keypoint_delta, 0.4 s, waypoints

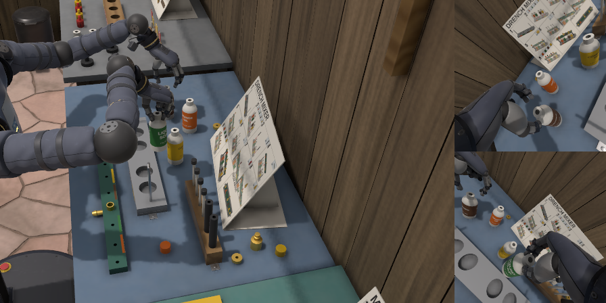R -159 900 1225, 0 100 0, 88 0 48, 16, tips 15 29 124, 24 61 126, 6 59 125, -10 42 56, -22 42 51. L -161 975 1534, 0 100 0, -98 0 22, 49, tips 15 -15 125, 24 -79 126, 6 -79 125, -10 -40 66, -22 -39 60. Base. Camera 1129, 3 64 77, 100 -5 0

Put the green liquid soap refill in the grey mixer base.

R431541589514500505485500496t503524492i497486495m500491496r500500500l501499500 L500500500495499500504499498t500500500i500500500m500500500r500500500l501500500 B500500500
